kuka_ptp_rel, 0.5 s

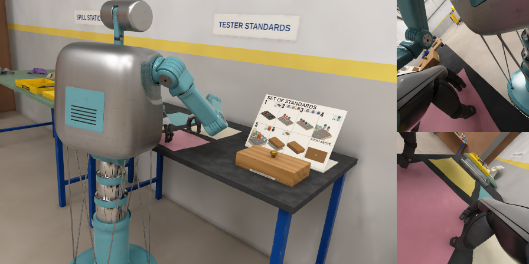R joints 38 30 -32 88 65 -72 -40, 503 -166 26, 0 1 -100, 41 91 1, 49, tips 15 15 125, 21 79 126, 4 80 126. L joints 46 10 -67 97 68 -74 -44, 311 -81 26, -1 -2 -100, 40 92 -2, 50, tips 15 -14 124, 21 -79 125, 4 -79 126. Torso joints 349. Base. Camera -1022 -796 548, 89 35 -30, 39 -92 8

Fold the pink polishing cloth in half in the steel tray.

R: PTP_REL {A1 -0.66, A2 -0.44, A3 -0.26, A4 -1.51, A5 -0.20, A6 1.30, A7 -1.41}
R: GRIP(49.7)
L: PTP_REL {A1 -0.74, A2 -0.02, A3 -0.47, A4 -1.27, A5 -0.38, A6 1.06, A7 -1.27}
L: GRIP(49.9)
